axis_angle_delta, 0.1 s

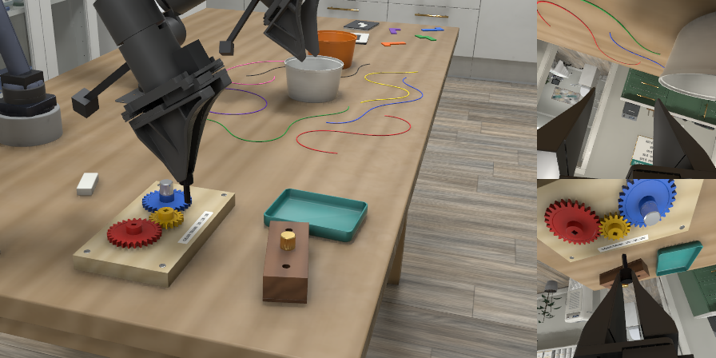R 374 -202 88, 52 1 -85, 2 100 2, 15. L 358 297 103, 82 -7 -56, 0 99 -12, 75. Camera 708 -827 394, -32 85 -41, 94 35 2

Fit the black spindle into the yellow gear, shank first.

right position: -2.0 -0.2 -0.4; rotation: -0.13 0.15 -0.98 2.4; gripper: 0.5
left position: 0.0 0.0 0.0
